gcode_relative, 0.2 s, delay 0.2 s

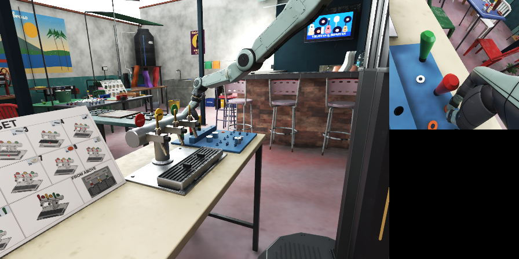R 683 -276 814, -26 -9 -96, 91 32 -27, 0, tips 18 42 148, 25 56 148, 8 52 83, -14 49 73. Base. Camera 261 948 1149, 31 -92 -25, -95 -31 -4

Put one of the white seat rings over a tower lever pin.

G91 G1 X0.0 Y0.5 Z13.6
M100 (thumb) 0.0 2.7 -1.5
M100 (index) 0.7 -1.9 -1.2
M100 (middle) 0.0 0.5 -1.0
M100 (ring) 0.0 0.5 -1.0
